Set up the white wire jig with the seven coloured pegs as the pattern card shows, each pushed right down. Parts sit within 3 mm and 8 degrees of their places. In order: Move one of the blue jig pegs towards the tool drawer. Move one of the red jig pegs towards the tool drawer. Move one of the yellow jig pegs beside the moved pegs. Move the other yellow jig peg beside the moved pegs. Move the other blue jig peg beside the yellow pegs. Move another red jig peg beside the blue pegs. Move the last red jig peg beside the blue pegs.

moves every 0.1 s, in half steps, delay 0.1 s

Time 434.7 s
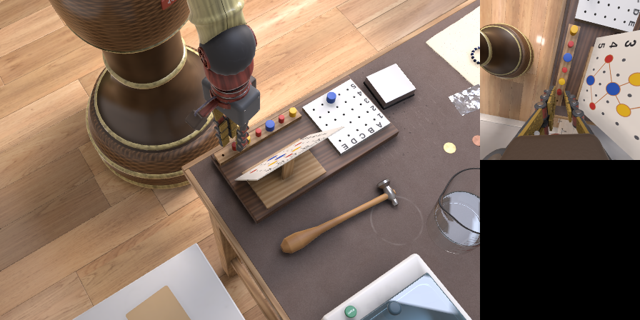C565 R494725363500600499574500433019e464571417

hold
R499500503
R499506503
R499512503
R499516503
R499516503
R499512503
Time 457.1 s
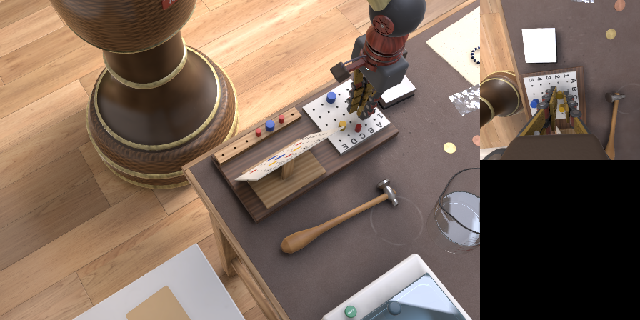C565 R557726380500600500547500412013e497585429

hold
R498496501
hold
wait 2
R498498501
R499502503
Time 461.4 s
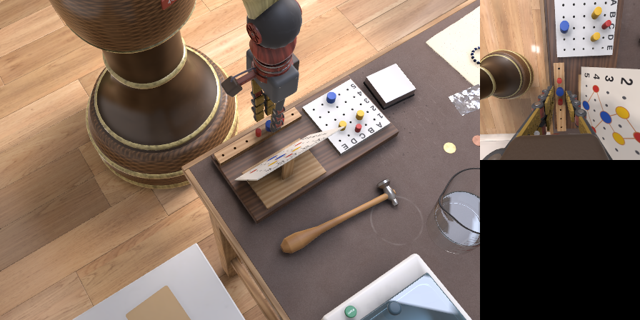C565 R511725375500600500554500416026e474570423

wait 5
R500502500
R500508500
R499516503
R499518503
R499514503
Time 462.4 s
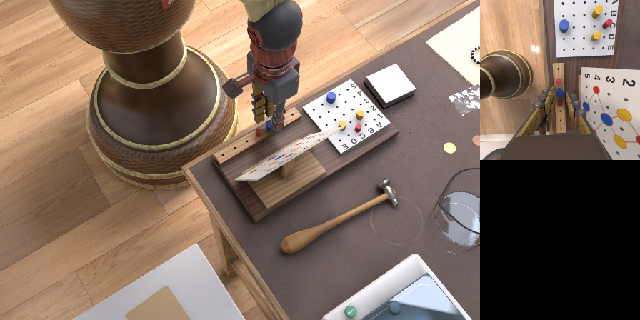C565 R511728375500600500554500416026e475572422

R498508501
R498504501
R498500501
hold
R498496501500500500487
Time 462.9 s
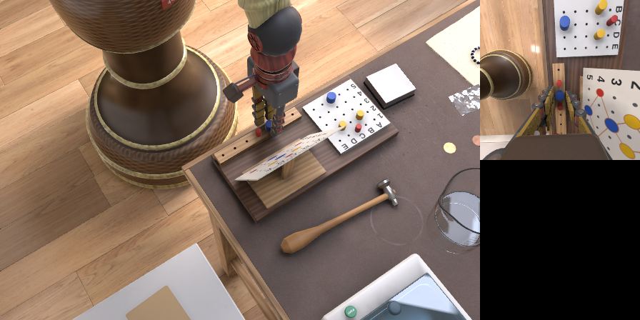C565 R511730375500600500554500416026e475574422

hold
R498498501
hold
hold
hold
hold
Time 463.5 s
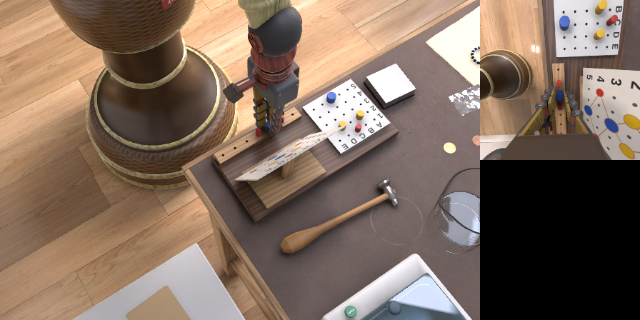C565 R511730375500600500554500416017e475574422

R498498501500500500495
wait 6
R498488501
R501476502
R508460502
R521452505
R553458510
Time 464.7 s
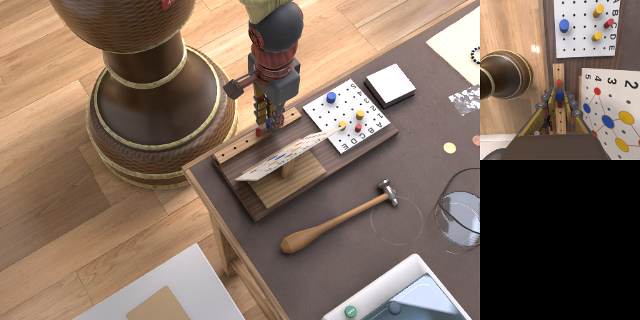C565 R513725375500600499554499416017e475570424

R586472515
R606488519
R609496520
R602498519
R587500516
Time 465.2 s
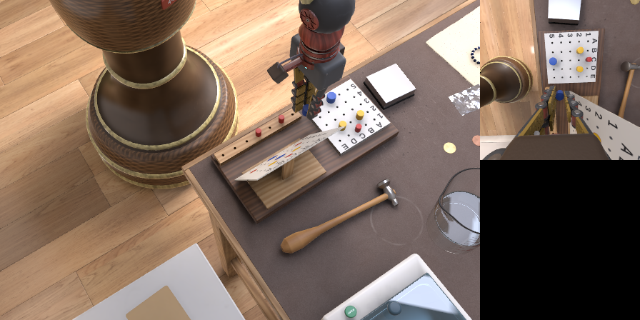C565 R532721379499600500554500416017e484572428

R569506513
R552512508
R529516507
R511516503
R503512501
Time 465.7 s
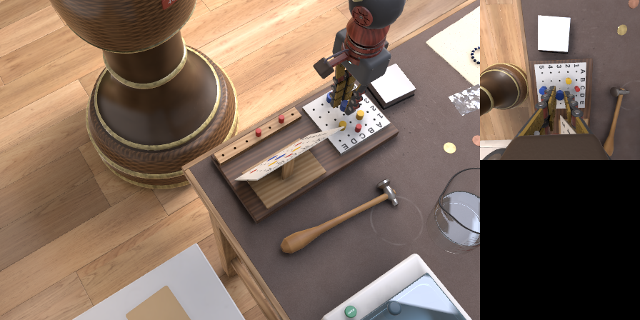C565 R550724382499600500554500416017e493580430

R498510501
hold
hold
R497498499
hold
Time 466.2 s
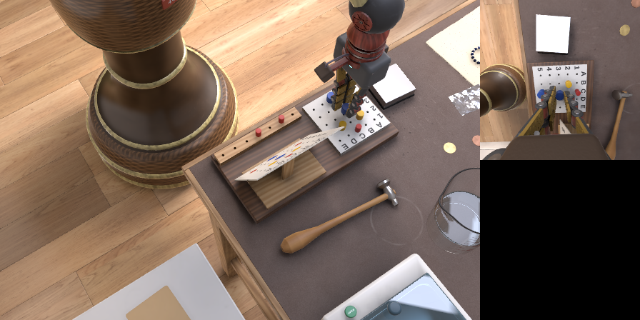C565 R550726382500600500554500416017e494581429

hold
hold
R496498500
R494500501
R496504500
R498508501
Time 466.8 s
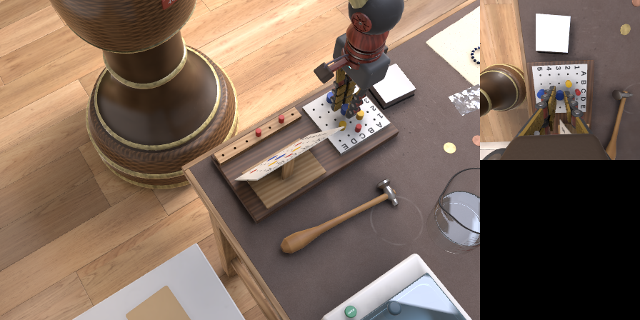C565 R550727382500600500554500416017e494581429

R498510501
R496512502
R497508499
R497506499
hold
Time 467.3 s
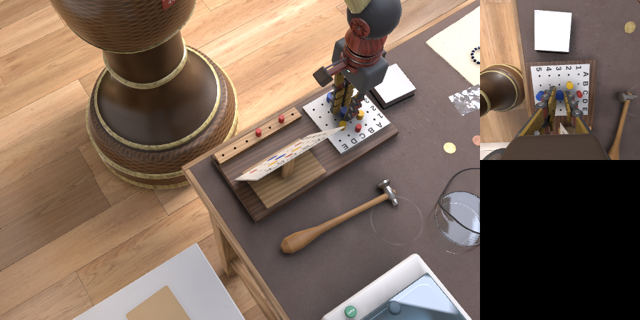C565 R550730382500600500554500416017e495583428

hold
R496502500500500500510
R496502500500500500506
hold
hold
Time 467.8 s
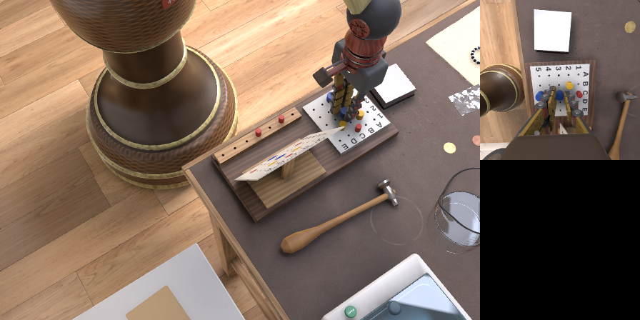C565 R550730382500600500554500416019e495583428

R498496501
hold
R496486502
R493474499
R474464494500500500496
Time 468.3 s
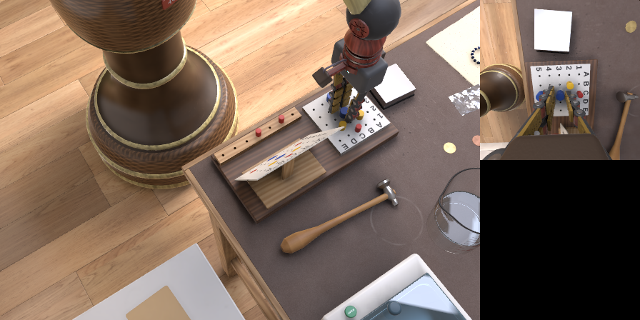C565 R549729382500600500554500416023e495583428

R439464485
R408472478
R387486473
R382494471
R378500473
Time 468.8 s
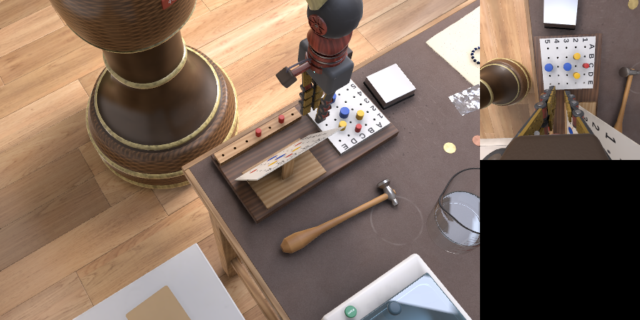C565 R531724378500600500554500416019e485575427

R389498472
R401500477
R427498483
R454502491
R477502496
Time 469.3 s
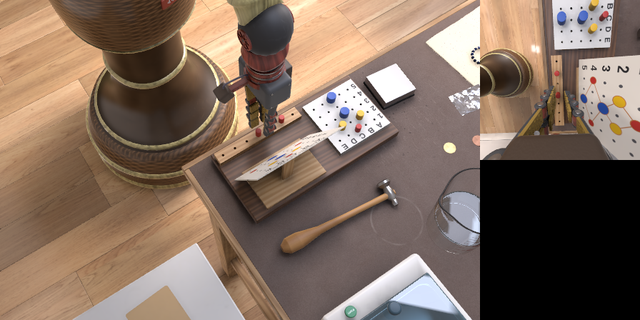C565 R506724371500600500554500416019e471570422

hold
hold
hold
hold
hold
hold
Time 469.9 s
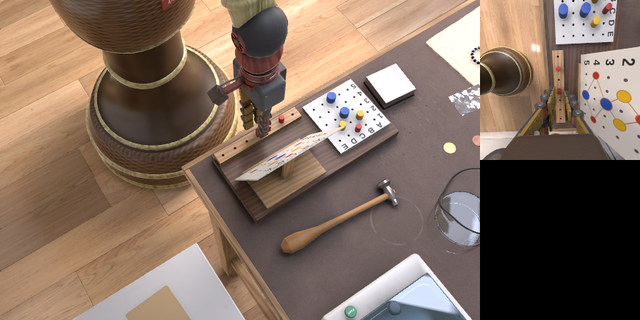C565 R505725371500600500554500416019e471570421

hold
R501498502
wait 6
R499502503
R497508504
R497514504
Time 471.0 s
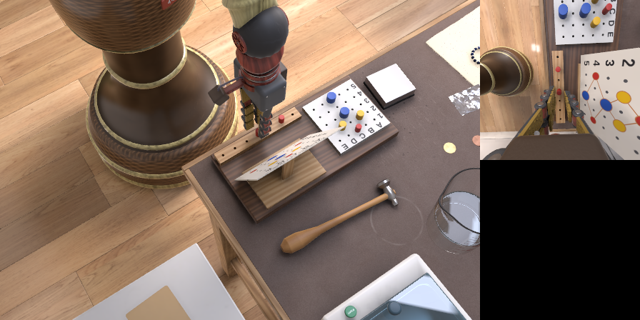C565 R506725371500600500554500416019e471571421

R499516503
R499514503
R499510503
hold
R498498501
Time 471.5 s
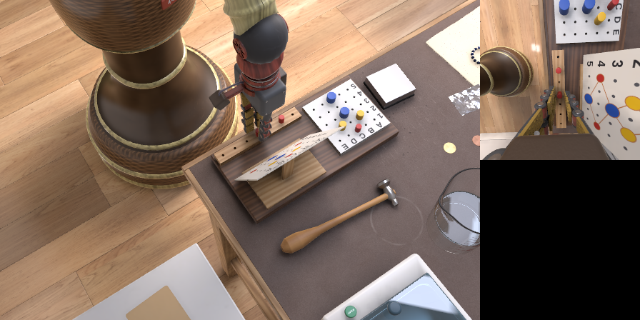C565 R506729371500600500554500416019e472573420

R498496501499500498489
R498498501
R498498501500500500500
hold
hold
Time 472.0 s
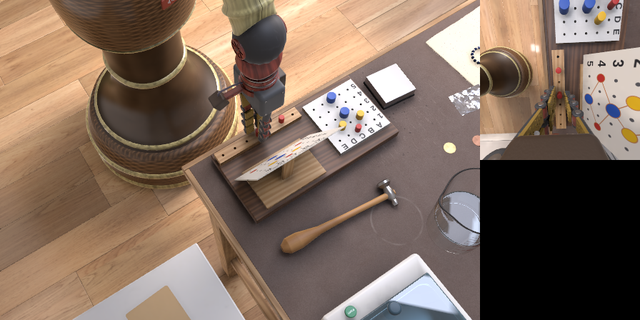C565 R505730371500600500554500416016e472574420

hold
hold
R499498503500500500497
hold
hold
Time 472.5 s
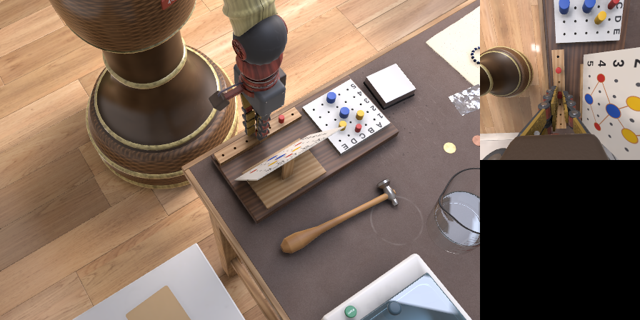C565 R506730371500600500554500416010e472574420

hold
R498486501
R501474502
R512458505
R529454511
R565462519
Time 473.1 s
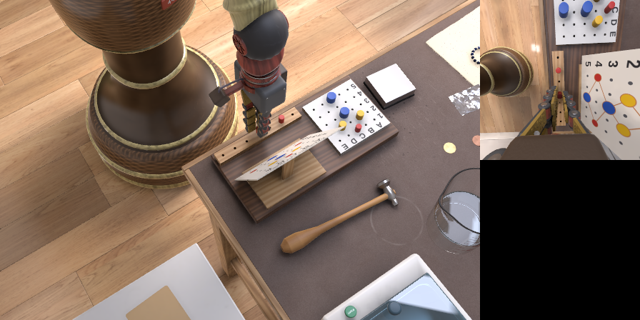C565 R506726372500600500554500416009e471571421

R595478528
R609492532
R605498529
R582506526
R562510521
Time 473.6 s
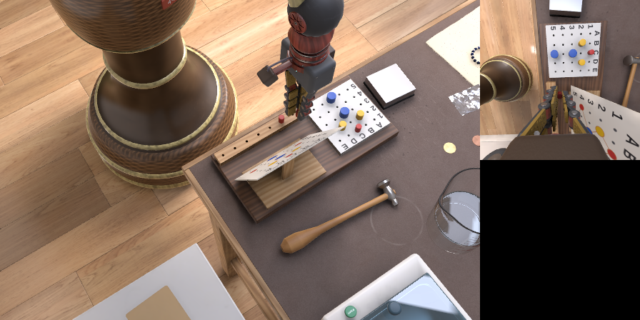C565 R528721378499600500554500416009e482572427

R536514512
R516516505
R503518501
R500512500
R498506501
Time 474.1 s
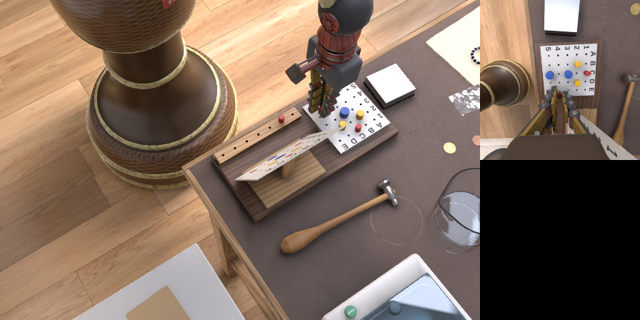C565 R538726381499600500554500416009e488577428

hold
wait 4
R497496499
hold
hold
R496496500
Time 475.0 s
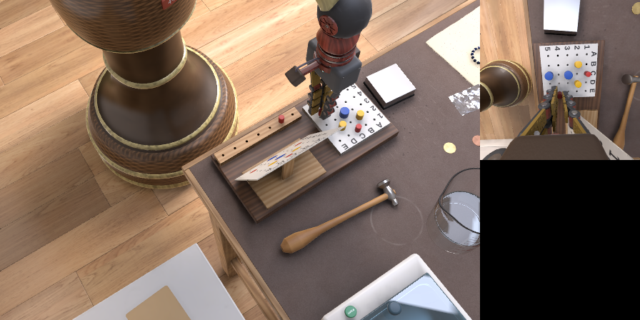C565 R538727381500600500554500416009e488577428

hold
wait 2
R498500501
hold
R498504501
R498506501
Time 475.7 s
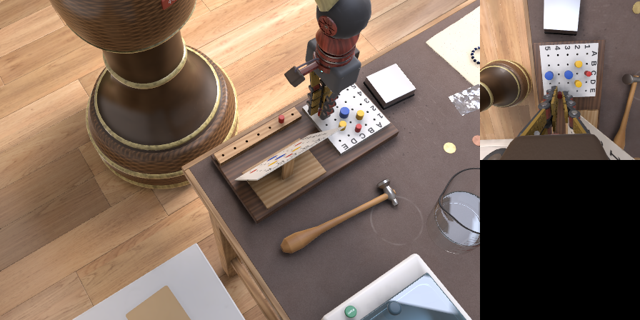C565 R537727381500600500554500416009e488577428

R496510502
R498510501
R497508499
R497506499
R497502499
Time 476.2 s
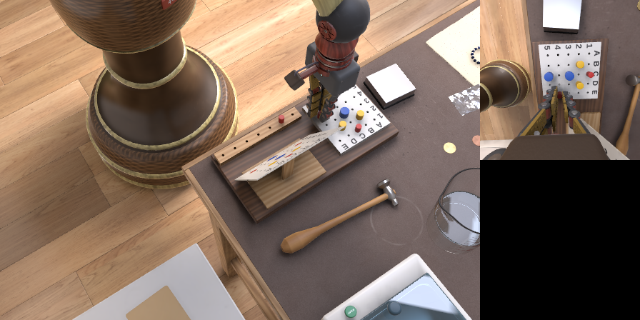C565 R537730381500600500554500416009e489579427

hold
hold
R498502501500500500507
hold
hold
hold
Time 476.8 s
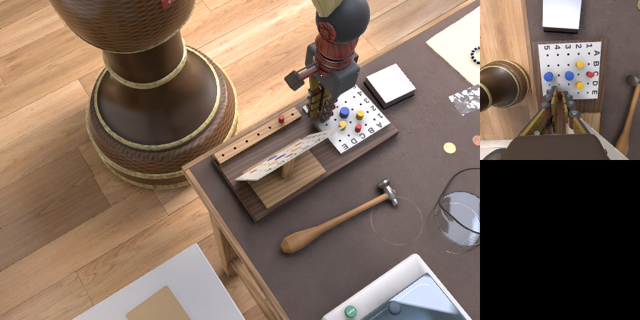C565 R537730381500600500554500416010e489580427

hold
hold
R496488500
R496478500
R486468499499500498503
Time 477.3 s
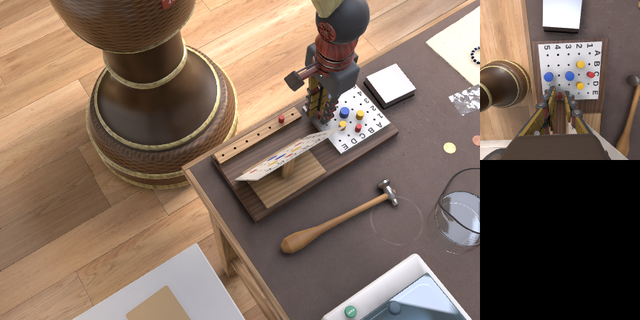C565 R537729381500600500554500416016e489579427

R466462496
R440468494
R423480492
R419494494
R433500494
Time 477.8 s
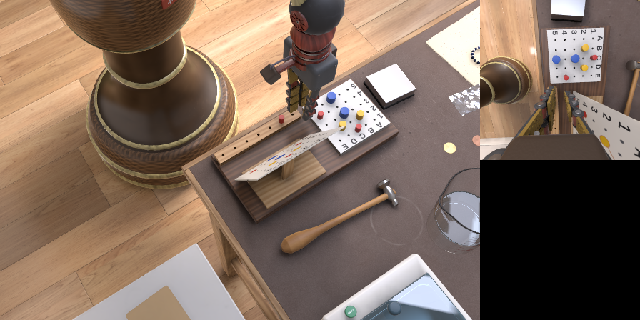C565 R525724380501600499554499416019e482572428

R454500495501500502500
R474504498
R489504501
hold
hold
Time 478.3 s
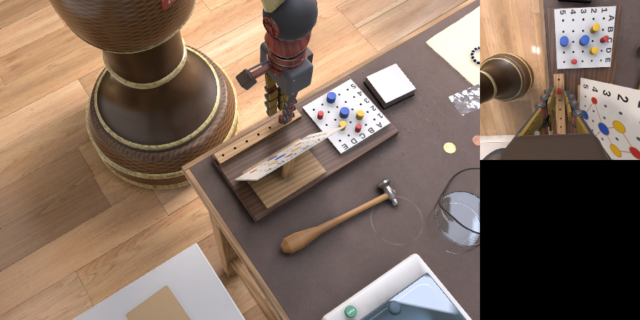C565 R517725379500600500554500416019e477571426

hold
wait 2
R500504500
R501510502
R499516503
R499516503
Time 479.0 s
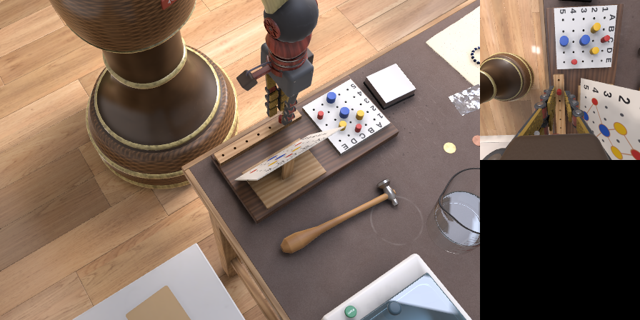C565 R517727379500600500554500416019e478572425

R499514503
R498510501
hold
hold
hold
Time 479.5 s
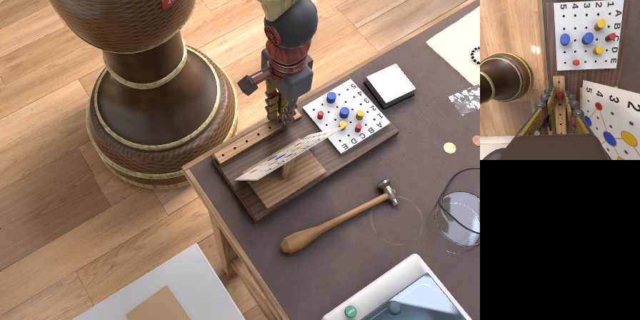C565 R517730379500600500554500416019e479574424

R498496501500500500488
R498498501
hold
hold
hold
hold
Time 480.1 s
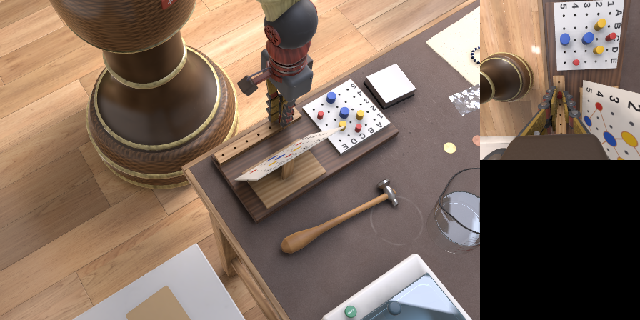C565 R517730379500600500554500416010e479574424

hold
hold
R498486501
R501476502
R509460504
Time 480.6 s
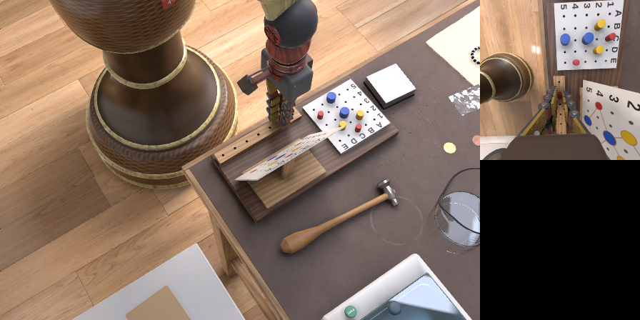C565 R518728379500600500554500416009e478573425

R521454509
R554460519
R583474530
R604488536
R609494536
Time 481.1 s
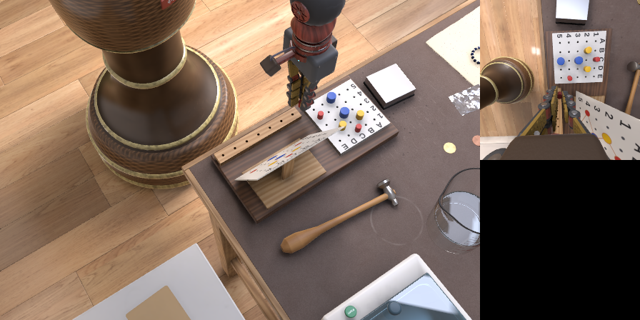C565 R530721383500600500554500416009e481570430

R600498537
R588500532
R568504524
R551512518
R529516511
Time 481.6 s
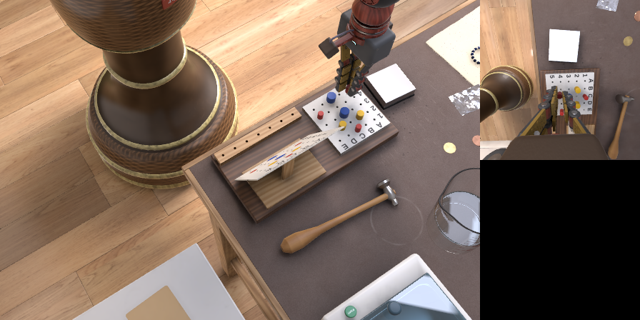C565 R554722392499600500554501416009e495577435

R514518504
R501516502
R498510501499500498500
R498502501
hold
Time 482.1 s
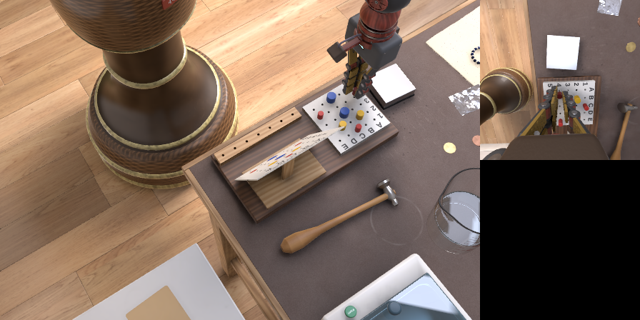C565 R556726393500600500554500416009e497580435

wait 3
R498500501
R499504503
R499506503
R498508501
R497510499
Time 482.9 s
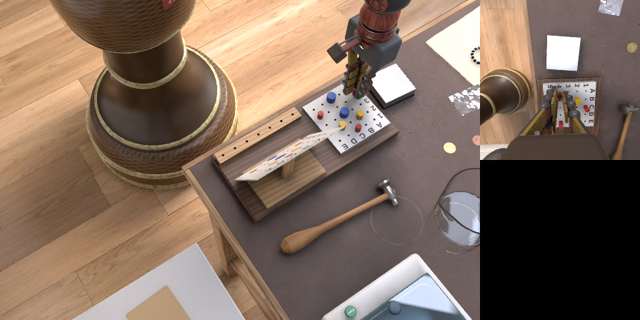C565 R556727393500600500554500416009e498581435

R497512499
R497510499
R498506501
hold
hold
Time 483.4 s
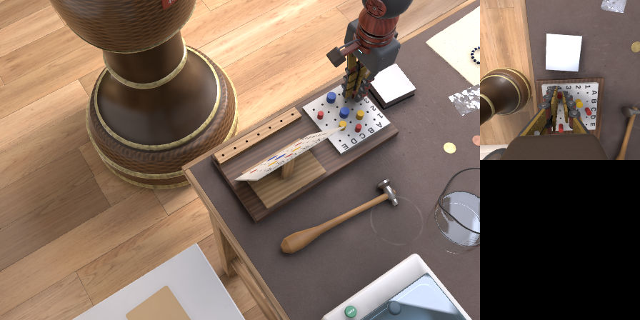C565 R556730393500600500554500416009e499583434

R497502499500500500507
hold
hold
hold
hold
R496494502
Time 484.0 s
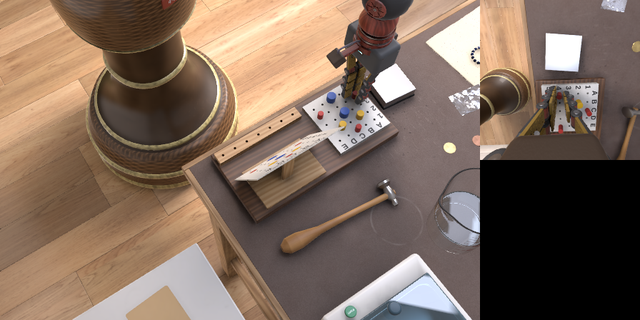C565 R556731393500600500554500416017e499583434

R496486502
R496476502
R496454500500500500540
R492428498500500500540
R488406491500500500540
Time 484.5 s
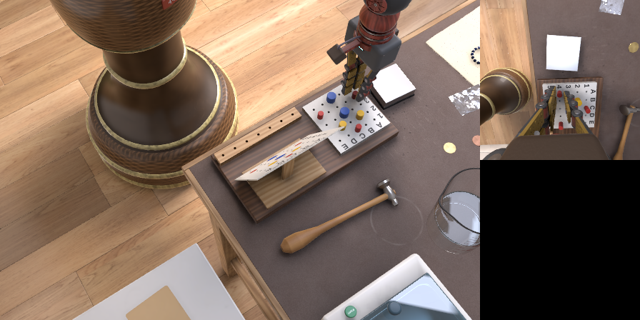C565 R556727393500600500554500416017e498580435

R479398486500500500540
R471406484500500500540
R470418482500500500540
R473440485501500502540
R483458489501500502540
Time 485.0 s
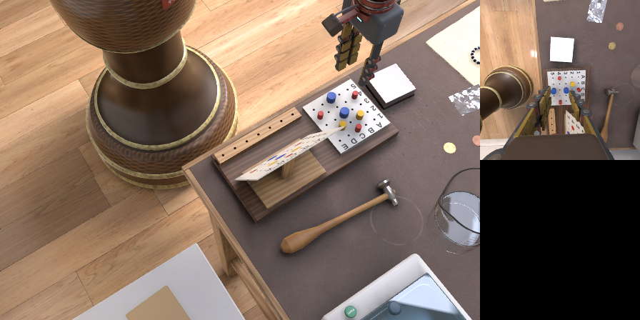C565 R550703389501600499554499416049e486565439

R490478494501502502540
R495488498500502500540
R496496500500500500534
hold
hold
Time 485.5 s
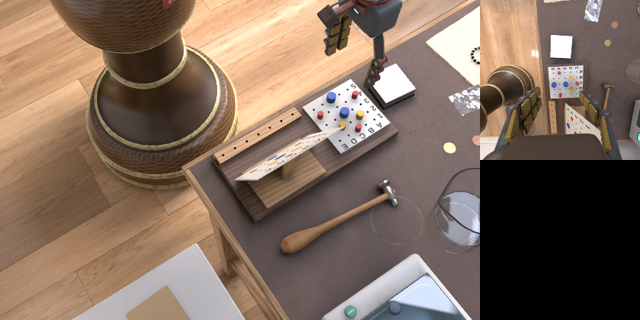C565 R549699388500600500554500416089e485563439

hold
hold
hold
hold
hold
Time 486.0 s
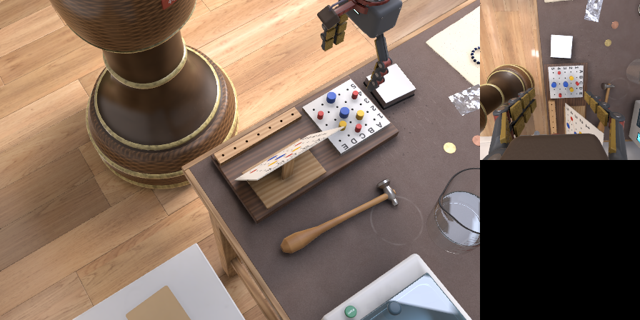C565 R549699388500600499554500416106e485563439

hold
hold
hold
hold
hold
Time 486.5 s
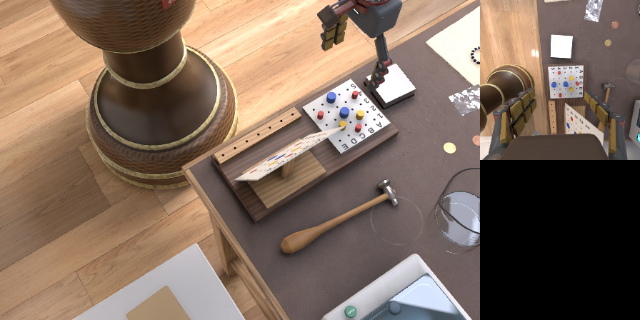C565 R549699388500600499554500416106e485563439

done
